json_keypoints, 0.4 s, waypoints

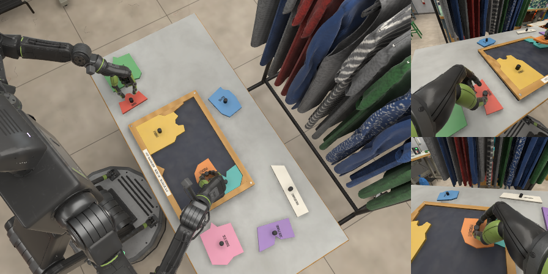R 403 -275 89, 21 59 -78, 94 -34 -1, 4, tips 15 32 124, 16 59 125, 6 44 66, -10 41 59, -22 41 53. L 397 178 54, -21 -55 -81, -94 35 0, 17, tips 15 -24 125, 15 -69 126, 7 -44 74, -10 -40 66, -22 -39 59. Base. Camera 212 -477 1336, 21 24 -95, 74 -67 0
{"right": {"points": [378.2, -345.5, 182.6, 391.5, -270.8, 88.8, 414.2, -278.8, 88.7], "thumb": [15.3, 32.4, 124.4], "index": [16.0, 59.0, 125.3], "middle": [6.4, 43.9, 66.0], "ring": [-10.2, 40.9, 58.6], "little": [-21.5, 41.0, 53.1]}, "left": {"points": [421.9, 243.9, 151.3, 379.7, 184.4, 54.2, 414.5, 171.5, 54.1], "thumb": [14.8, -24.2, 124.9], "index": [15.0, -68.7, 125.7], "middle": [6.6, -43.7, 74.0], "ring": [-10.1, -40.2, 65.7], "little": [-21.6, -39.0, 59.4]}, "base": [0.0, 0.0, 0.000]}

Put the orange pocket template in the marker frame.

{"right": {"points": [396.3, -302.8, 183.4, 377.0, -229.2, 90.0, 396.8, -226.9, 89.8], "thumb": [17.3, 39.4, 122.4], "index": [16.7, 53.2, 124.3], "middle": [6.3, 43.8, 65.8], "ring": [-10.5, 41.1, 58.5], "little": [-20.9, 40.9, 52.9]}, "left": {"points": [421.9, 244.1, 151.3, 379.9, 184.5, 54.2, 414.4, 171.6, 54.1], "thumb": [14.9, -24.1, 124.8], "index": [14.9, -68.9, 125.7], "middle": [6.6, -43.9, 73.1], "ring": [-10.2, -40.1, 65.7], "little": [-20.9, -39.1, 58.7]}, "base": [0.0, -0.2, 0.000]}
